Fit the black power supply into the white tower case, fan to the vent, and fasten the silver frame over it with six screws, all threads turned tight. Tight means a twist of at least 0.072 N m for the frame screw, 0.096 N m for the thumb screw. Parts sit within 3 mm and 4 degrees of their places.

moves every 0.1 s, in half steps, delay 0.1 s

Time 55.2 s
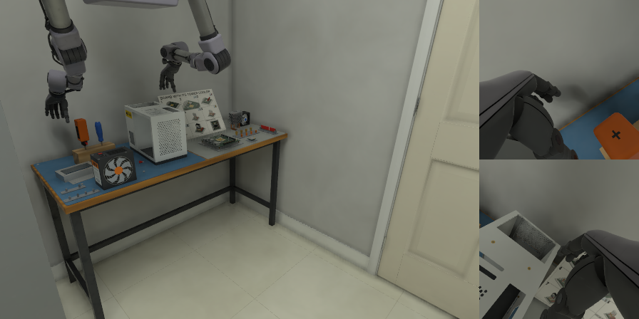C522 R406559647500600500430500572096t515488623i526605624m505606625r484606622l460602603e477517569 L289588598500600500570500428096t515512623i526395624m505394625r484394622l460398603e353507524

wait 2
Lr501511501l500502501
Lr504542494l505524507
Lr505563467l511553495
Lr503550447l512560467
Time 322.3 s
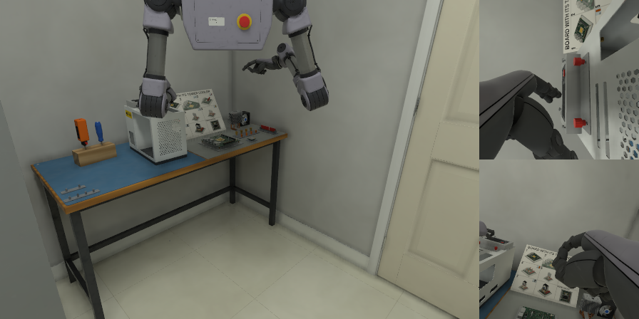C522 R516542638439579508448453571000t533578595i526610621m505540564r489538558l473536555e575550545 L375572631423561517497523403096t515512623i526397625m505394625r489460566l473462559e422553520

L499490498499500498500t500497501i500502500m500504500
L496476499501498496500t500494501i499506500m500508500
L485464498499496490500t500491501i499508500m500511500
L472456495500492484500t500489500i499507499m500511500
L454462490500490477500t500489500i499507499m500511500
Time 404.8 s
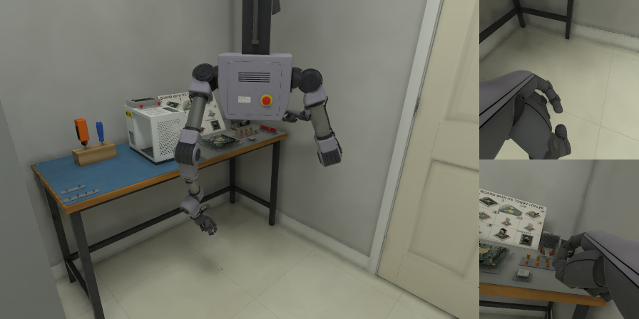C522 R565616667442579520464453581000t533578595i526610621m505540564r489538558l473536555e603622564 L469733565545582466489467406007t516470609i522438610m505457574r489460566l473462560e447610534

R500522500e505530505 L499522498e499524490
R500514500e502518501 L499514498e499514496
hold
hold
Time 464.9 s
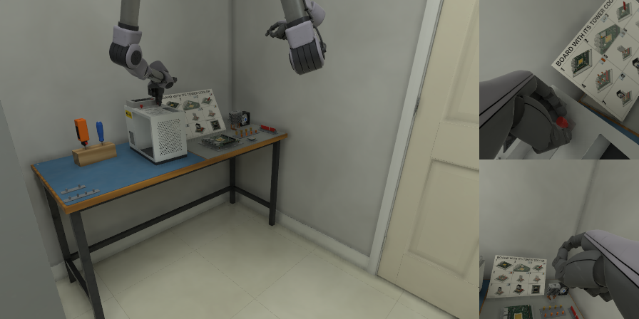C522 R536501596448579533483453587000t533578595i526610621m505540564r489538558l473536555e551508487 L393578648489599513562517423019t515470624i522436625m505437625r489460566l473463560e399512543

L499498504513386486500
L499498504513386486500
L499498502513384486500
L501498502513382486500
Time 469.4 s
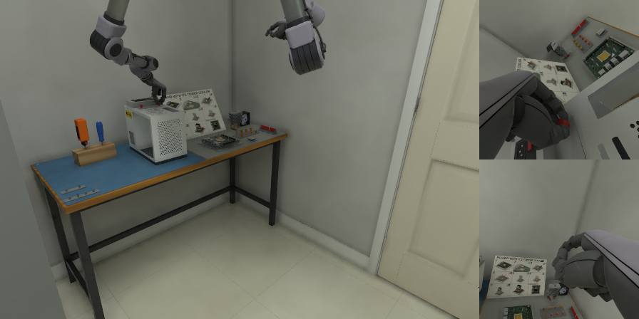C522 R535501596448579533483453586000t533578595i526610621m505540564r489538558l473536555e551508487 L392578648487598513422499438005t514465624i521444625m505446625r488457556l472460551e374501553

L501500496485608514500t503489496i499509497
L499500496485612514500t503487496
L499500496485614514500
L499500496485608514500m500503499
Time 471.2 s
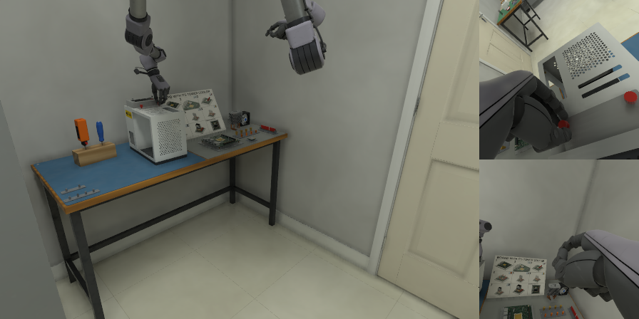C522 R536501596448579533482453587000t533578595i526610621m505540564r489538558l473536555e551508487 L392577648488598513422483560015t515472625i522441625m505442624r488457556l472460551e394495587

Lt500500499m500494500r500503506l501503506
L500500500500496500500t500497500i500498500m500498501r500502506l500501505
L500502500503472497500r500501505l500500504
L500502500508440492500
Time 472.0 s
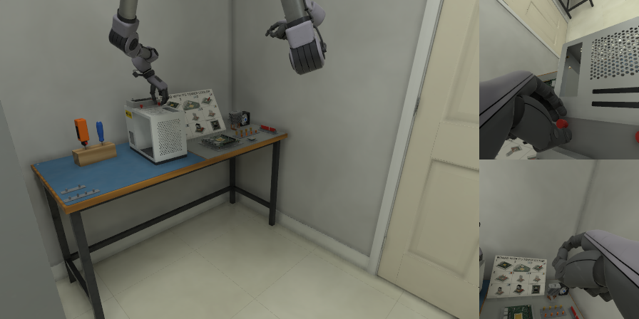C522 R535501596448579533482453586000t533578595i526610621m505540564r489538558l473536555e551508487 L392578648487598512402489487019t515470625i522436625m505436625r489460566l473462559e377498567

L501500498514390484500
L502500499516394483500
L502500499515404486500
L504500501513410486500
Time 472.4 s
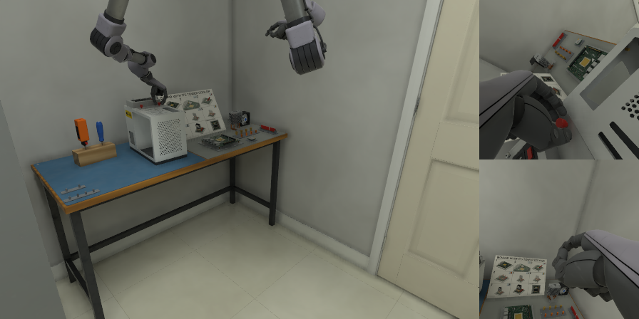C522 R536501596448579532482453587000t533578595i526610621m505540564r489538558l473536555e551508487 L392578647488599512436501423019t515470625i522436625m505436625r489460566l473462559e375502549

L504498501513412488500
L504498501514414490500
L504500501512414491500
L503500503511412489500
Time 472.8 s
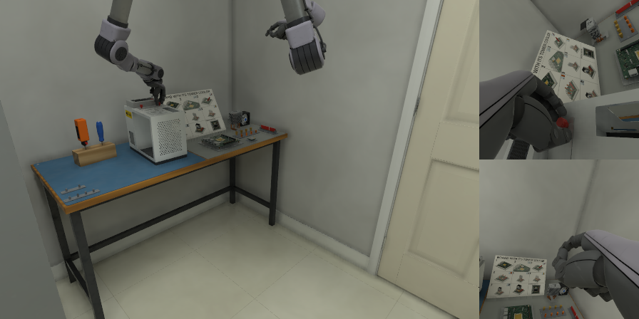C522 R536501596448579533482453587000t533578595i526610621m505540564r489538558l473536555e551508487 L392578647489599512493511401019t515470625i522436625m505436625r489460566l473462559e387508541

L501500504513404488500
L501500502513396488500
L501500504513388486500
L501498504513386486500
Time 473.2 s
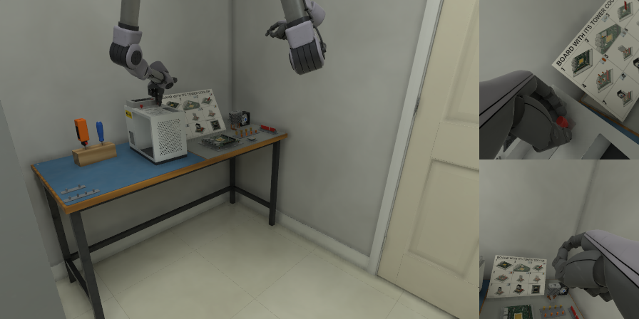C522 R536501596448579533483453587000t533578595i526610621m505540564r489538558l473536555e551508487 L393578648490599513561516422019t515470625i522436625m505437625r489460566l473462559e401512545

L501498504513384486500
L501498502513384486500
L499498502513384486500
L498500501511382487500
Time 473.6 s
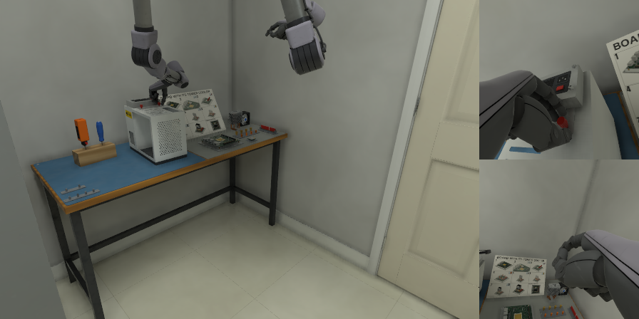C522 R536501596448579533483453586000t533578595i526610621m505540564r489538558l473536555e551508487 L392578648489598514599512493019t515470625i522436625m505436625r489460566l473462559e414511561

L501498502510384485500
L500498500510390485500
L500498500509398487500
L500498500506420490500
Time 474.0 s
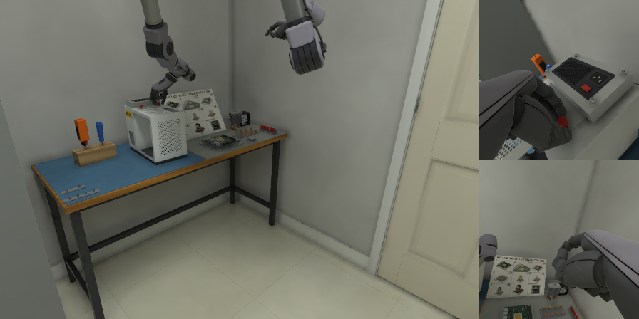C522 R536501596448579533483453586000t533578595i526610621m505540564r489538558l473536555e551508487 L392578648489598515581500559019t515470625i522436625m505436625r489460566l473462559e419502582

L500498500502452493500
hold
hold
hold
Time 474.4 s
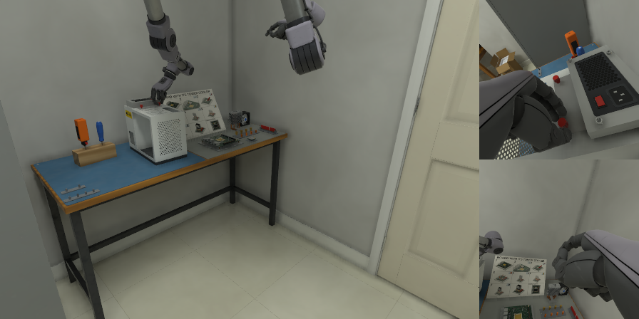C522 R536501596448579533483453586000t533578595i526610621m505540564r489538558l473536555e551508487 L392578648488598513560497580019t515470625i522436625m505436625r489460566l473462559e419498588

hold
Lt500498500m500501500
Lt500494500i500503500m500504500
Lt500493500i500505500m500505500
Lt500493500m500505500
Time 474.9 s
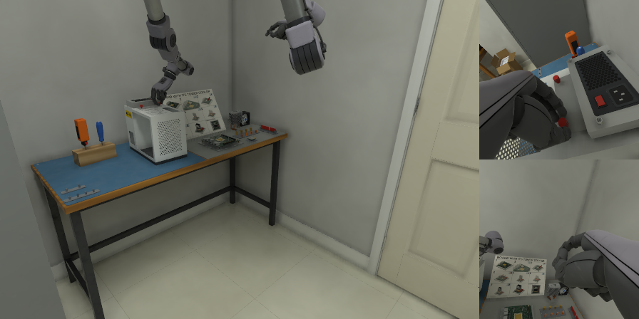C522 R536501596448579533483453586000t533578595i526610621m505540564r489538558l473536555e551508487 L392578648488598513560497580012t515466625i522438625m505440626r489460566l473462559e419498588

Lt500499499i500505500m500505500
L499500498i500505500m500505500
Li500500499m500506500
Lt500498499i500501499m500504499
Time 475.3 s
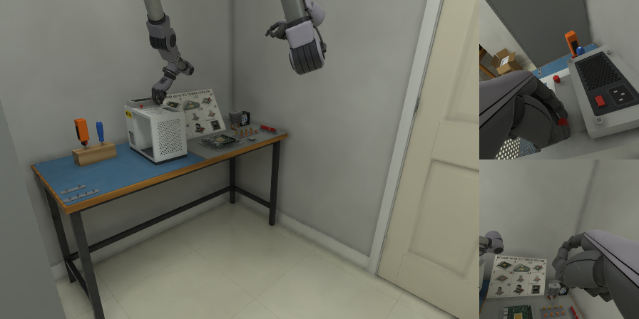C522 R535501596448579533482453587000t533578595i526610621m505540564r489538558l473536555e551508487 L392578648488598513560497580008t515467625i521441625m505446626r489460566l473462559e419498588

Lt501492498i500503499m500501499
Lt501488497i499506499m500502498r500500497l500500497
hold
L500500500499518502500m500503498r500500497
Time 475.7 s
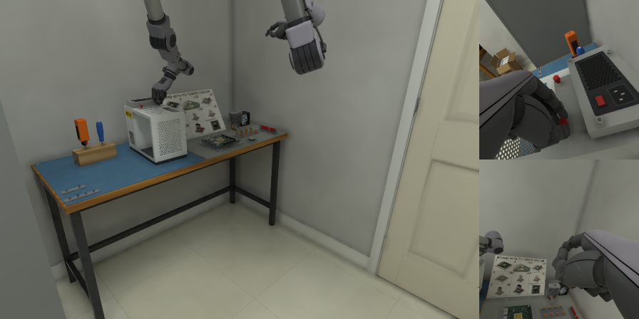C522 R536501596448579533483453586000t533578595i526610621m505540564r489538558l473536555e551508487 L392578648488598513560497580006t515465624i521442626m505446625r489460563l473462557e419498588

L500500500495550505500i499506498r500500497l500500498
L500500500490580511500l500500498
L502500499489600513500t501490497i499507498r500500497l500500498
L502500499488612516500t501488496i499508497m500504498r500499497l500499498
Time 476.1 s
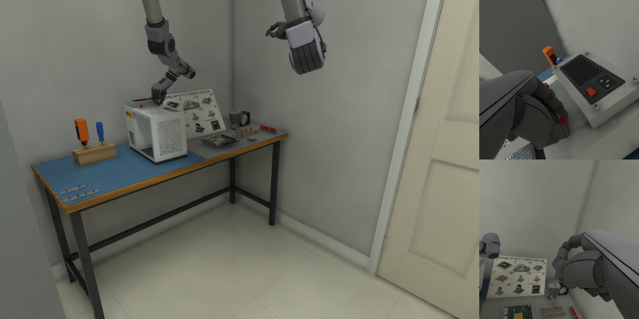C522 R536501596448579533482453586000t533578595i526610621m505540564r489538558l473536555e551508487 L392578648489599513591505540005t515464624i521441626m505446625r489460560l473462554e418506575

L502500499490614515500t501488496i499510497m500505498l500499498
L502500499488616516500r500499498l500499498
L502500499488616516500r500499498l500499498
L502500501490614515500
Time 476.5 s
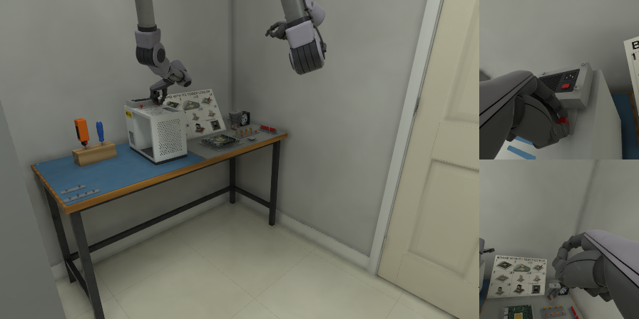C522 R535501596448579532482453587000t533578595i526610621m505540564r489538558l473536555e551508487 L392578648488599512587516453004t515463624i521441626m505446625r488458557l472461552e410512554

L502500499489616513500
L504500499489616513500t501491498i499509497m500504498r500499499l500499499
L504500499489614513500t501493498
L504500499489604513500t502492498
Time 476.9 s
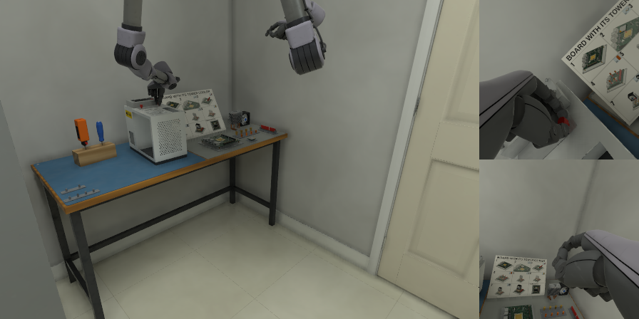C522 R535501596448579532482453587000t533578595i526610621m505540564r489538558l473536555e551508487 L392578648488598513532516406005t514463624i521441626m505445626r488458556l472460551e395511541

L504500499490594511500t502491497i499510496m500506497
L504500499490588511500t502490497i499511496
L504502499490584509500i499510496
L504502499488584509500
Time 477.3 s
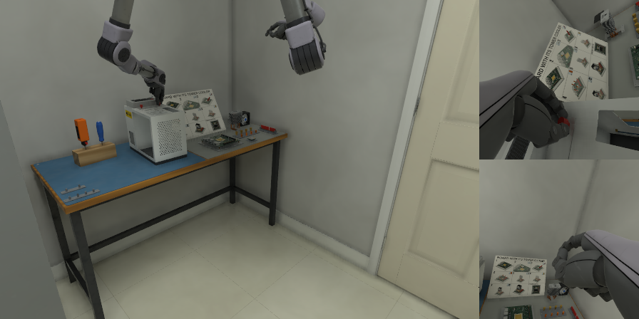C522 R535501596448579533483453586000t533578595i526610621m505540564r489538558l473536555e551508487 L392578648487598514468509406005t514463624i521442626m505445626r488457556l472460550e382506542

L503502497488586509500t502489496
L505502497487592512500t502491497i499508497m500505497
L505500495487596512500t502492497i499506498m500503498
L503500495485606512500t503490497i499507498m500504498
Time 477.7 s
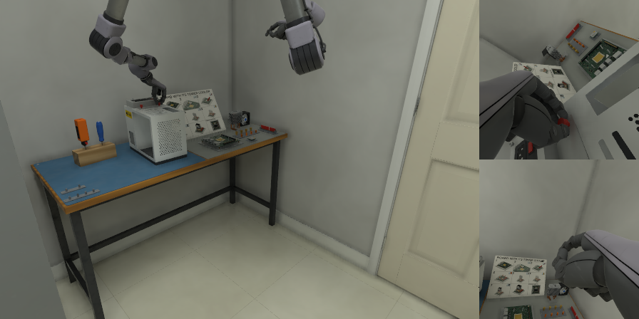C522 R535501596448579533483453586000t533578595i526610621m505540564r489538558l473536555e551508487 L392578648487598514418497443005t514465624i521443625m505446625r488457556l472460550e374500554

L503500495485612514500t503488496
L501500496483614515500t503486496m500505497
L501502496483614515500
L501500496485604514500m500504498
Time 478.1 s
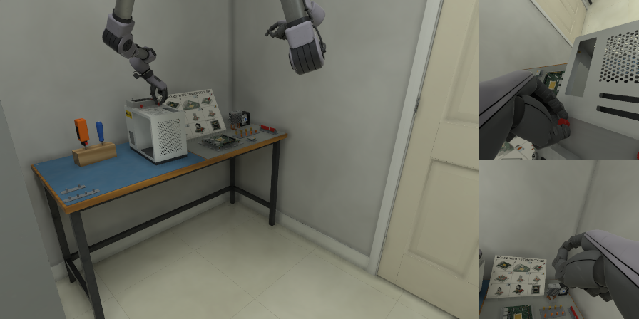C522 R535501596448579533483453586000t533578595i526610621m505540564r489538558l473536555e551508487 L392578648489598514406485529005t515466625i521443625m505447624r488457556l472460550e383498575

L501500496487590514500
L501500496490556509500
L501500496493524506500
Lt501485495m500501499
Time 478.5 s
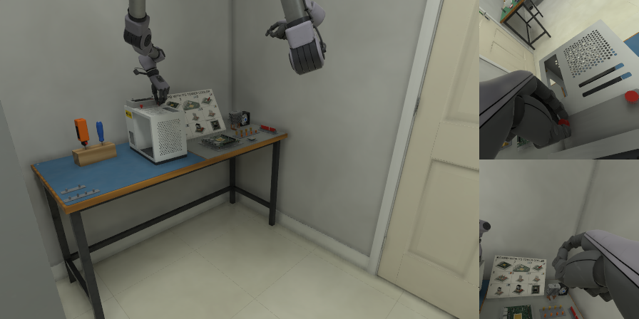C522 R535501596448579533483453586000t533578595i526610621m505540564r489538558l473536555e551508487 L392578648490599514421483559005t515466625i521444625m505447624r488457556l472460550e394495587

hold
Lt501487496i500505498
Lt501495499i500502500m500501500
Lt501500500i500499500m500501500
Lt500501500m500499500
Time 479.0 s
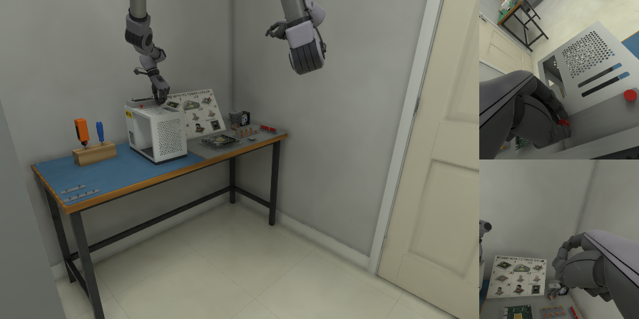C522 R536501596448579533483453586000t533578595i526610621m505540564r489538558l473536555e551508487 L392578648489599513422483560007t515468625i521443625m505447624r488457556l472460550e394495587

Li500499500
Lt500500499i500498500m500498500
Lt501501499i500497500m500497500
Lt501504499i501494500m500492500r500501502l500501502
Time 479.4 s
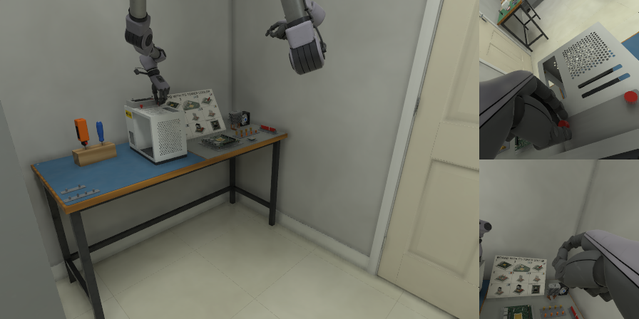C522 R536501596448579533482453586000t533578595i526610621m505540564r489538558l473536555e551508487 L392578648489599513422483560012t515470625i521441625m505445624r488457556l472460550e394495587

Lm500491500r500501505l501502505
Lt500501500m500494501r500502507l501503505
L500500500500498500500t499498500r500502506l500502505
L500500500503474497500r500501505l500501504
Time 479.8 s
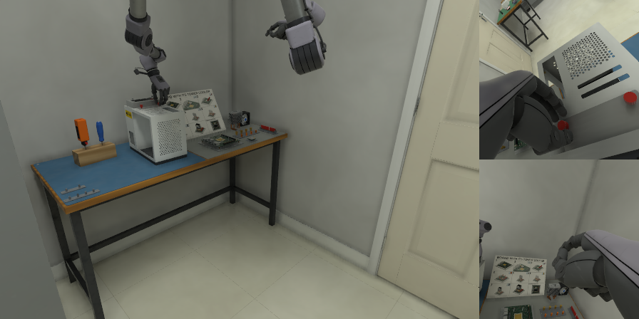C522 R536501596448579533483453586000t533578595i526610621m505540564r489538558l473536555e551508487 L392578647488599513421483559020t515472625i522436625m505437625r489460562l473463556e394495587

L498500501508444492500l500500503
L498502499511414489500r500500502
L499502498513396486500
L501500498514388482500
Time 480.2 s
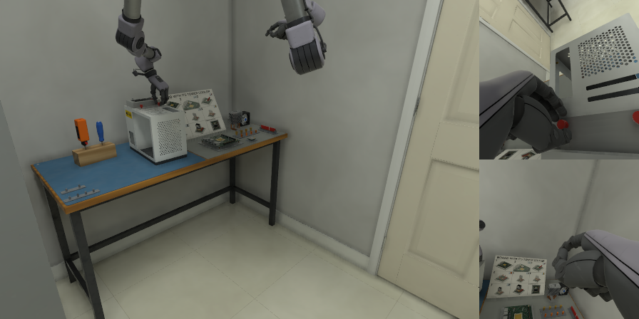C522 R535501596448579533482453586000t533578595i526610621m505540564r489538558l473536555e551508487 L392578648487598513401486509019t515470625i522436625m505437625r489460566l473463559e381498572

L501500498514384482500
L502500499514390484500
L504500499514394484500
L502498499515402486500
